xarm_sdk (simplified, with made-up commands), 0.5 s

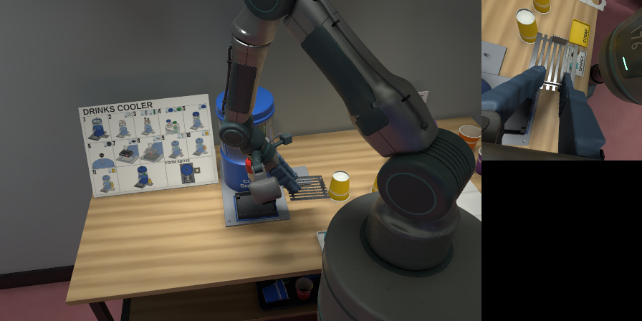R 361 85 171, -22 -53 -82, -96 29 7, 29. Base. Camera -355 441 936, 74 -22 -64, -33 -94 -6
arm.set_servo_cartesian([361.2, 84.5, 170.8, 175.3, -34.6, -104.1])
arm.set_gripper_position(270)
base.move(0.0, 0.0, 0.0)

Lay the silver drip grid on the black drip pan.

arm.set_servo_cartesian([393.6, 199.5, 111.2, 174.3, -37.4, -101.5])
arm.set_gripper_position(0)
